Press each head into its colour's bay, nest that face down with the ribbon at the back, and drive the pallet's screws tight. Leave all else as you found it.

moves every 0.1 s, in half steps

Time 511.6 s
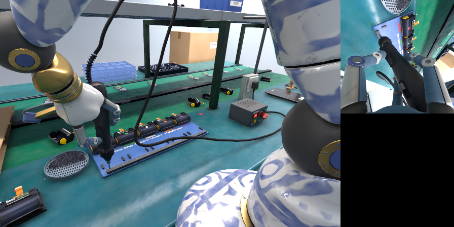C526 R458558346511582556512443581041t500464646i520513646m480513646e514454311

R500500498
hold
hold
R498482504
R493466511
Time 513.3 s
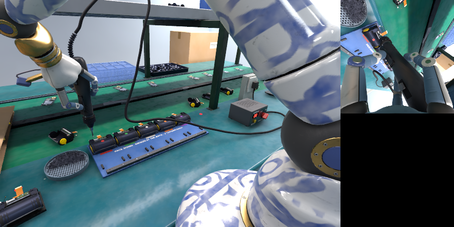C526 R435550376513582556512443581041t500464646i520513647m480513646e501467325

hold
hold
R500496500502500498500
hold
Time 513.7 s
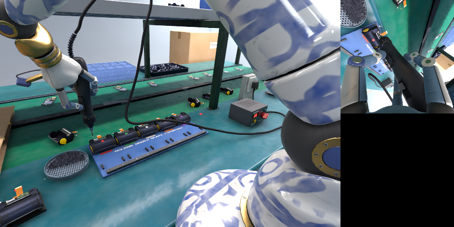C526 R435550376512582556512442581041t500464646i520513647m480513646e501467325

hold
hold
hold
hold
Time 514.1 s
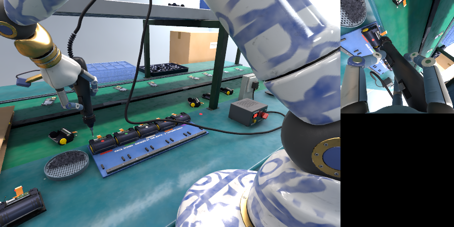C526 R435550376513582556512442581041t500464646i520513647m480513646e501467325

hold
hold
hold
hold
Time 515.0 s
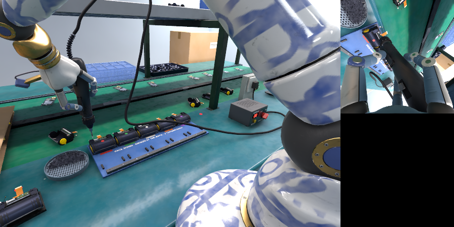C526 R434551375513582556512442581041t500464646i520513647m480513646e500467325

R498502498
R500504500
R500508498
hold
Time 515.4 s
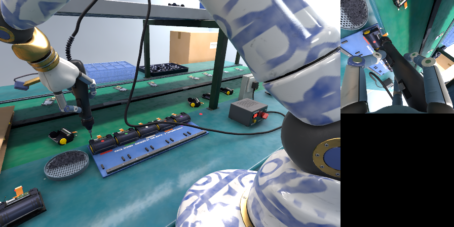C526 R434552375513582556512442581041t500464646i520513647m480513646e499468325

hold
Rt500504499i487493494m515495493
hold
R502498500
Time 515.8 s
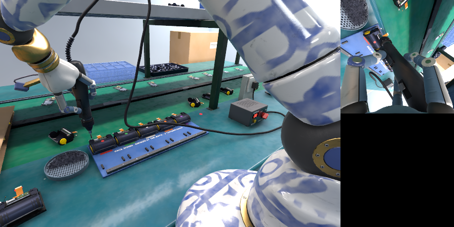C526 R434552375513581557512442581041t500464646i520513646m480513646e499468325

R502500500
R500502500
hold
hold
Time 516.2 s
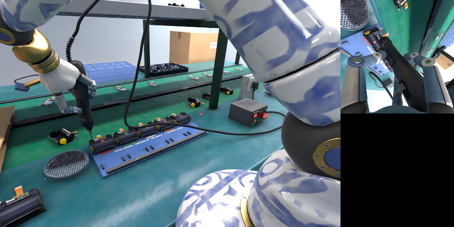C526 R434553375513581557512442581040t500464645i520513646m480513646e499468325

hold
R500504500t500511498i479488489m524490487
R500506500t500521494i469482479m533484477
R500508500t500523492i466481476m535482474
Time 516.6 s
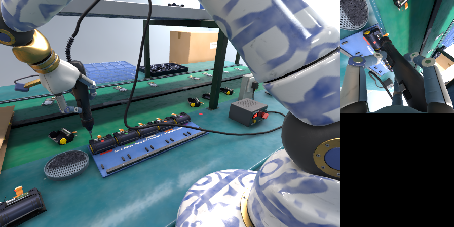C526 R434553375513581557512442581038t500467645i520513646m480513646e499468325

R500510500
Rt500519493i466481476m535482474
R500508500
R500508500
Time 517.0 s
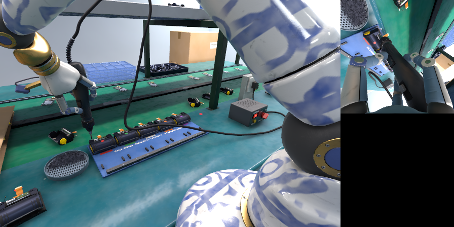C526 R434554375513581557512442580036t500469645i519513646m481513646e498468325

hold
R500508500
hold
hold
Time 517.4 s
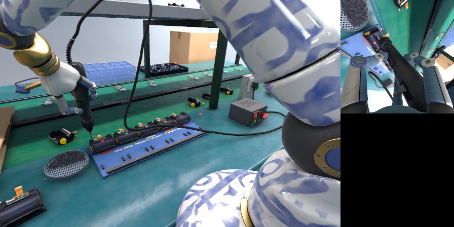C526 R434554375513581557512442580036t500469645i519513646m481513646e498468325

R500508500m536483474
hold
hold
hold
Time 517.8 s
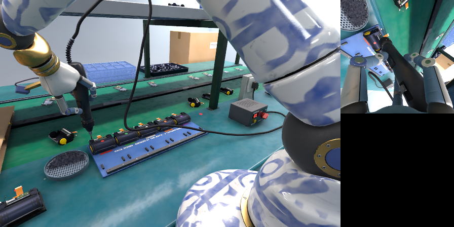C526 R434554375513581557512442580036t500469645i519514646m481514646e498468325

hold
hold
hold
hold
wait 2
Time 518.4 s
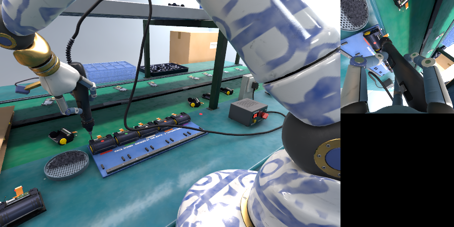C526 R434554375513581557512442580036t500469645i519514646m481514646e498468325

R502484500t500512496i472485483m530487481
R508462495t500507498i476488487m526490485
R535458478498504500500t500505499i479491489m524493487
R565472453496508500500t500504499i481492491m522494489
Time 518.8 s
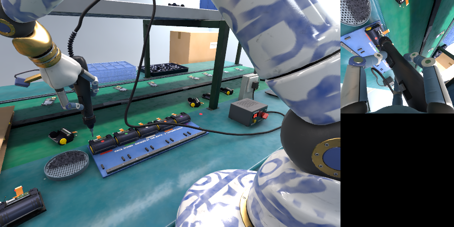C526 R439549372513582556513443581038t500466645i520513646m481513646e502465323

R580490442496510500500t500503499i483493492m520494490
R582500440498510500500t500503500i484494493m518494491
R576510445498510500500t500503500m517495492
R567518449498508498500t500503500i485494493m516495492
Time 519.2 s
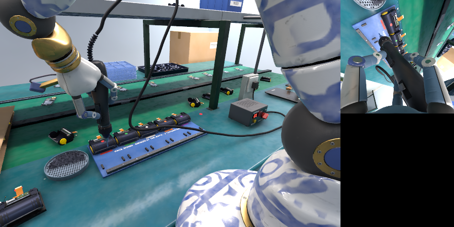C526 R455550360516583553519444581040t500465646i520513646m480513646e513455316

R557522458498508498500i486495494
R550522462500506498500t500503500m515495493
R538516471500506498500
R525510478t500502500
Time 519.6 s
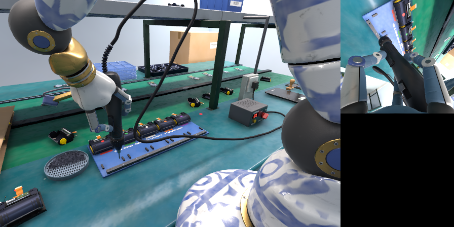C526 R464554353518583553522444580040t500464646i520513646m480513646e517452312

R513504489
hold
hold
hold
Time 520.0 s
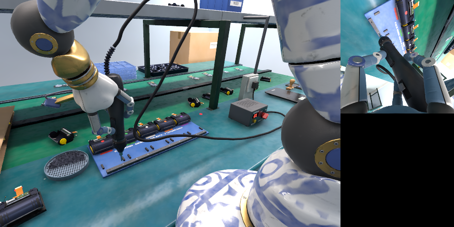C526 R466555352519583552522445580040t500464646i520513646m480513646e518452312

hold
hold
hold
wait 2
R502504500
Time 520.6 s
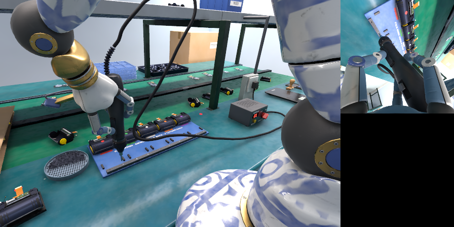C526 R466555352519583552522445580040t500464646i520513646m480513646e518452312

R502510502
R502510502
R500508500
R500508500
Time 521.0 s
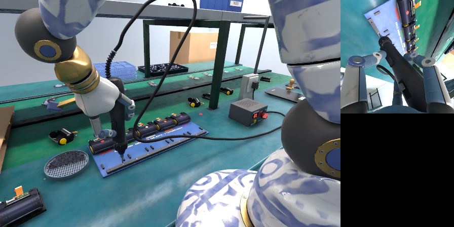C526 R466557353519583552522445580040t500464646i520513646m480513646e517453313

R500506500
hold
hold
hold
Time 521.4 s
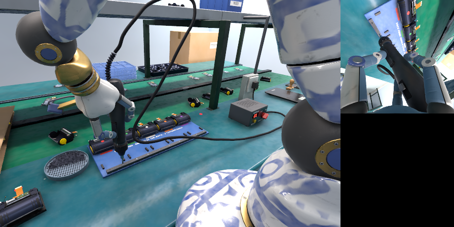C526 R466558353519583552522445580040t500464646i520513646m480513646e516453313

R498484504
R493468511e510496505
R476456534502502498500
R464456557
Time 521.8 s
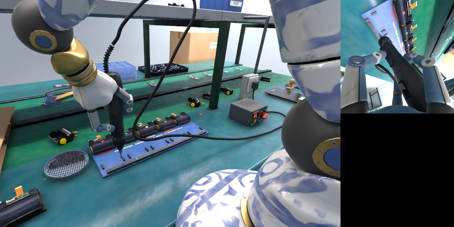C526 R464553356519583552522444580040t500464646i520513647m480513646e517453314

R453466569502502496500
R449472576
R449484580
R453492577504500500500
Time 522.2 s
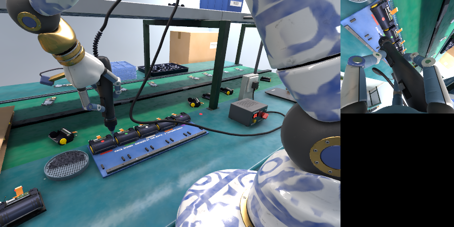C526 R453548371521583552522444580040t500464646i520513647m480513646e510458321

R459500567
R466508555502500500500i487495494m515496493
R476510536
R487510521
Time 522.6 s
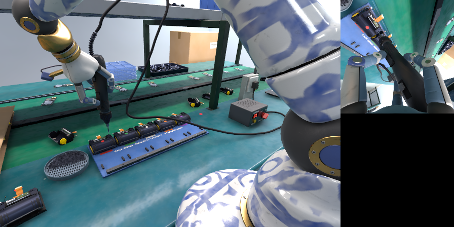C526 R446550383522583552523444580040t500464646i520513647m480513646e504465327

R495504508
hold
R500496498502500500500
hold
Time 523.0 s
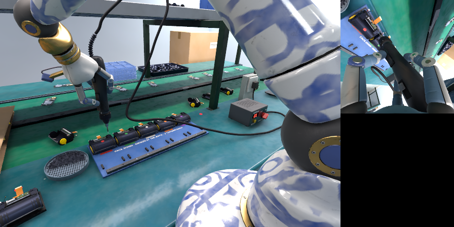C526 R445550384521582553523444579040t500464646i520513647m480513646e503466328

hold
hold
hold
hold
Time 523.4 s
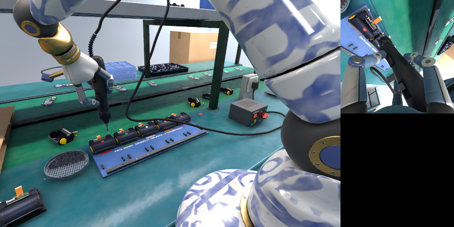C526 R445550384521582553523443579040t500464646i520513647m480513646e503466328

hold
hold
hold
R496500494
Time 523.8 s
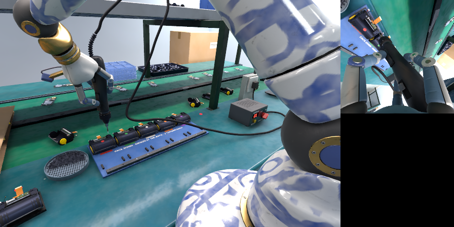C526 R445550384521582553523443579040t500464646i520513647m480513646e503466328

R493502490
R493502492
R498500496
R500504498
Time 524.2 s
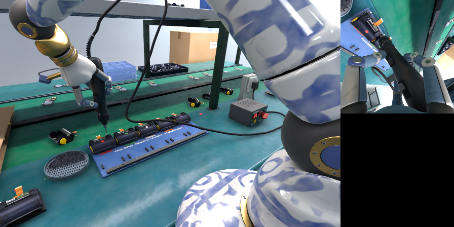C526 R444551383521582553523443579040t500464646i520513647m480513646e502467327

R500508498
hold
hold
hold
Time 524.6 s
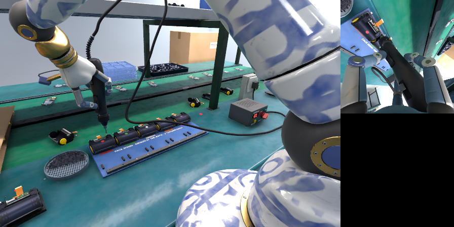C526 R444552383521582553523443579040t500464646i520514646m480514646e501467327

R502504502
hold
hold
R500504500
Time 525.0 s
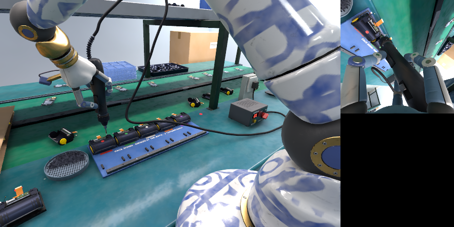C526 R444552383521582553523443579040t500465646i520514646m480514646e502467327

hold
hold
hold
R500494502
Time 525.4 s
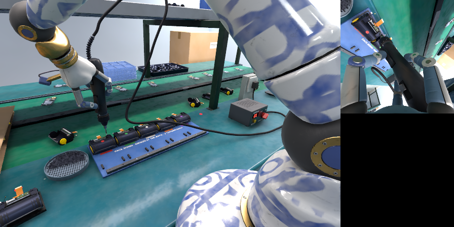C526 R444552383521582553523443579041t500465646i520514646m480514646e501467327

R502486502
R504486504500498500500
R506490504500496500500
hold
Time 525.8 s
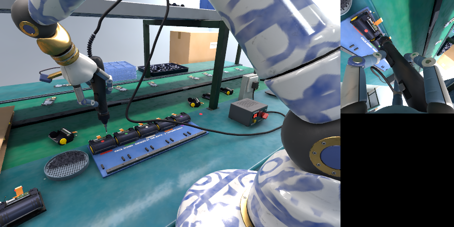C526 R444551383520582553522444580041t500464646i520514646m480514646e503466327

R502496500
hold
hold
Rt500504499i487493494m514495493
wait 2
R498498496m515494493
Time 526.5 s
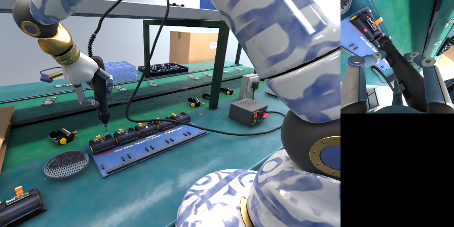C526 R445551383520582553522444580041t500464646i520513646m480513646e503466327

R498500494
R498502494
hold
R500504498
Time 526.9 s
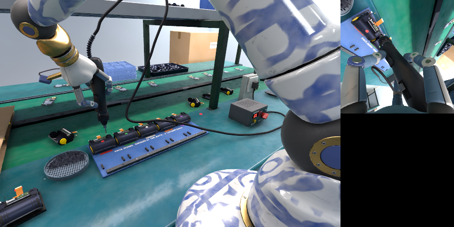C526 R444551383520582553522444580040t500464646i520513646m480513646e503466327

R502508500
R502506500
hold
hold
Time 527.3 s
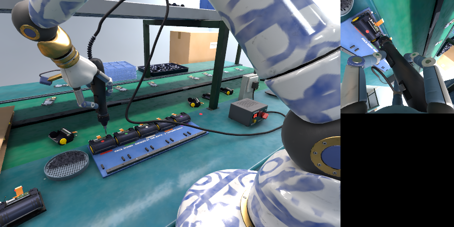C526 R444552383520582553522444580040t500464645i520513646m480513646e502466327

R500494500
R500488500
R500488502
R500490502500500498500
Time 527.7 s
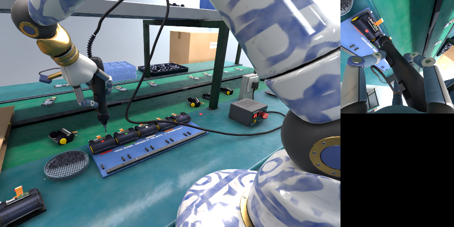C526 R444551383520582553522444580040t500464646i520513646m480513646e503466327

hold
hold
hold
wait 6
R502498500
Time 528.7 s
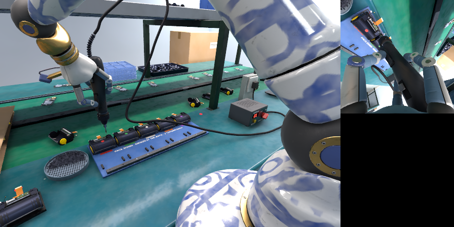C526 R444551383521583553522444580040t500464646i520513646m480513646e503466327

Re505502508
R500500500
hold
R500504500
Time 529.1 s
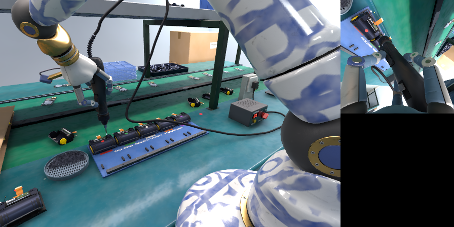C526 R444551383521583553521444580040t500464646i520513646m480513646e503466328

R500508500
hold
R500502498
hold
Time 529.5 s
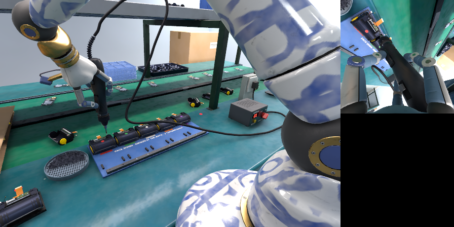C526 R444552383521582553521444580040t500464645i520513646m480513646e502467328

hold
hold
hold
R502494500
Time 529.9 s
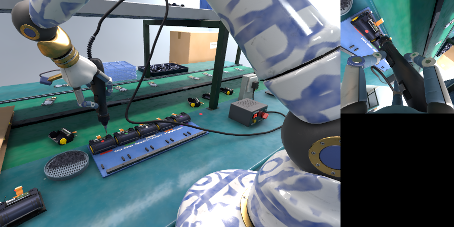C526 R444552383521582553521444580040t500464645i520513646m480513646e502467328

R502488500
R502486502
R502490502
R502494502
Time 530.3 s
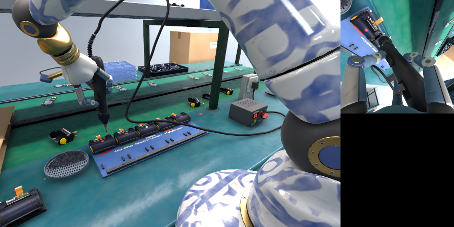C526 R445551383521583553522444580040t500464646i520513646m480513646e503466328

hold
R500496500
hold
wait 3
R500498498
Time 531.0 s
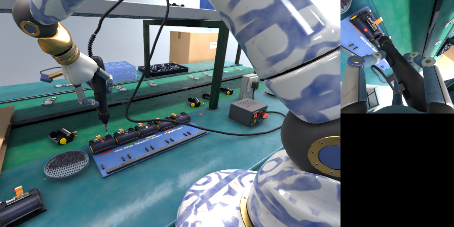C526 R445551384521583553521444580040t500464646i520513646m480513646e503466328

R498500496i488494495
hold
R500500498
R502504500
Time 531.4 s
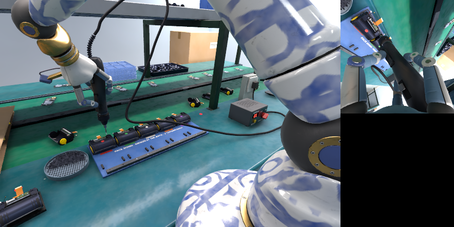C526 R444551383520583553521444580040t500464646i520513646m480513646e503466328

R500508500
R500506500
hold
hold
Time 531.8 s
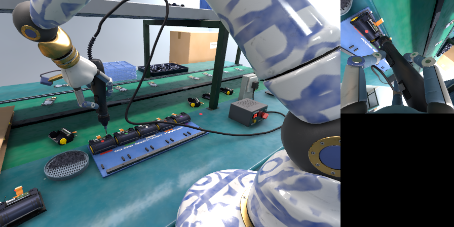C526 R444553383521582553521444580040t500464646i520513646m480513646e502467328

hold
hold
R500504500t500512497i479489489m523490486
R500508500t500522493i469483480m533484477
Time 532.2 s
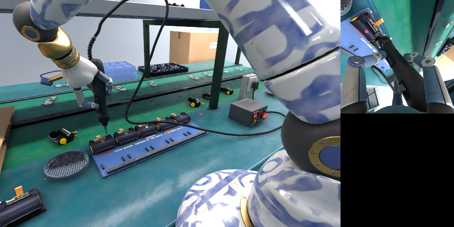C526 R444553383521582553522444580039t500465645i520513646m480513646e502467328

R500510498t500523492i467482477m535482474
R500510498i467481477
R500508498t500519493m535482474
R500508500
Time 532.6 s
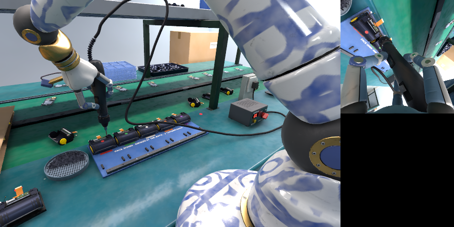C526 R444554383521582553522443579036t500468645i519513646m481513645e502467328

R500508500
Ri467482477
R500508500
hold
